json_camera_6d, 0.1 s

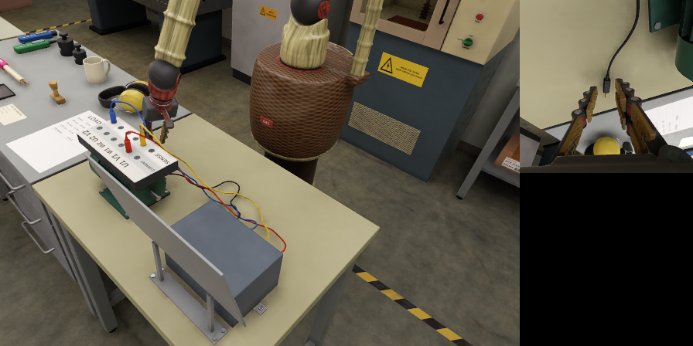R -336 -110 1188, -30 55 78, -84 23 -49, 33. Camera 757, 7 -76 -65
{"arm": {"position": [-0.336, -0.110, 1.188], "rotation": [0.442, 0.806, -0.393, -0.844, 0.226, -0.486], "gripper": 0.033}}

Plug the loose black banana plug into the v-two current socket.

{"arm": {"position": [-0.338, -0.103, 1.194], "rotation": [0.450, 0.804, -0.389, -0.840, 0.232, -0.491], "gripper": 0.033}}
